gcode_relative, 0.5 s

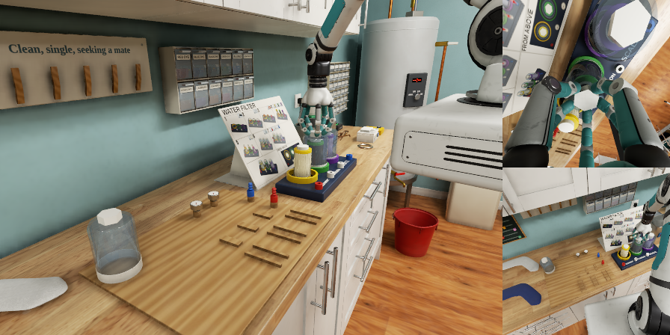R 588 -275 176, 0 0 -100, -95 30 0, 38, tips 0 -28 146, 25 -8 146, 15 21 147, -15 23 147, -28 -7 147. Base. Camera 20 645 416, 66 -68 -33, -72 -69 -3

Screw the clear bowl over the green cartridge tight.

G91 G1 X0.0 Y0.4 Z3.2 A0.0 B0.0 C16.4 S52.7
M100 (thumb) 0.0 -6.5 0.1
M100 (index) 8.7 -1.7 0.3
M100 (middle) 6.2 9.3 0.1
M100 (ring) -6.5 7.1 -0.2
M100 (little) -5.8 -2.8 -0.4
